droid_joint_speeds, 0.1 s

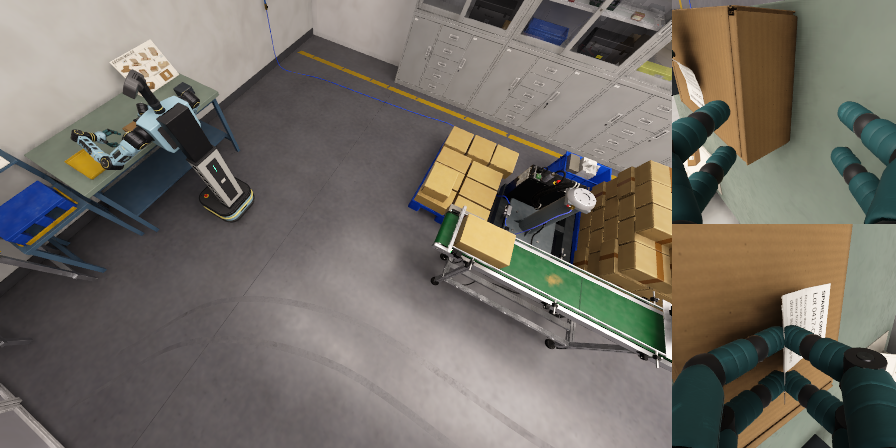R joints 35 6 -53 116 -3 -110 54, 484 -13 924, 66 -4 -75, 75 -4 66, 0, tips 18 -5 129, 19 5 130, -19 5 130, -19 -5 130. L joints 41 45 -25 79 98 -94 -73, 521 240 910, 0 -72 -69, 0 69 -72, 71, tips 19 44 131, 19 -44 131, -19 -44 131, -19 44 131. Torso joints 647. Base. Camera -1571 559 2295, 18 -38 -91, -86 -51 4

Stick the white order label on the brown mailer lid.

[0.82, 0.18, -0.02, -0.72, 1.66, -0.25, 0.53, 1.00, 0.000, 0.000, 0.000, 0.000, 0.000, 0.000, 0.000, 0.000, 0.000, 0.000, 0.000, 0.000, 0.00, 0.00, 0.00, 0.00, 0.00, 0.00, 0.00, 0.36, 0.000, 0.000, 0.000, 0.000, 0.000, 0.000, 0.000, 0.000, 0.000, 0.000, 0.000, 0.000, 0.003, 0.000, 0.000, 0.00]
